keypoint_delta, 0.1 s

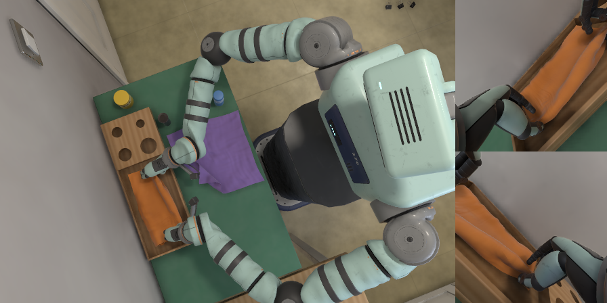R -249 1137 50, -35 93 -14, -86 -38 -33, 12, tips 12 22 105, 12 56 105, 6 37 62. L -157 1138 -123, 6 100 2, 93 -6 36, 10, tips 12 -23 104, 13 -56 105, 6 -36 62. Base. Camera 1165, 0 99 11, 100 0 0

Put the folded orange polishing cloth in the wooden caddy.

R494488497507501505514507508t500501500i500500500 L501491500501499502493499498t500500500i500499500m500500501 B500500500
